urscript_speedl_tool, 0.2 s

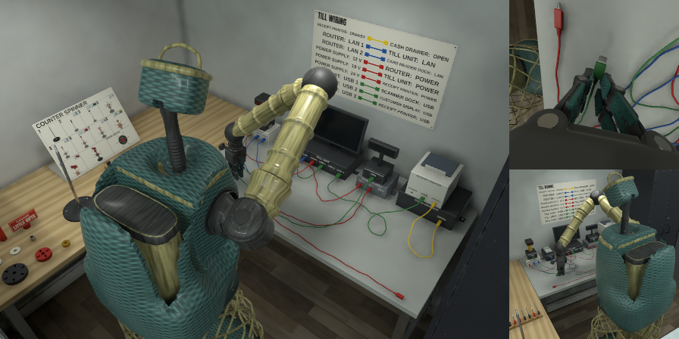R -113 1252 1434, -2 100 4, 74 -1 68, 15. Base. Camera 1314, -2 65 76, 100 3 0

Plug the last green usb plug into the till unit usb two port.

speedl(in_tool([-0.083, 0.083, -0.091, -0.04, 0.02, 0.69]), a=5)
rq_move(237)
set_base([0.000, 0.000, 0.00])
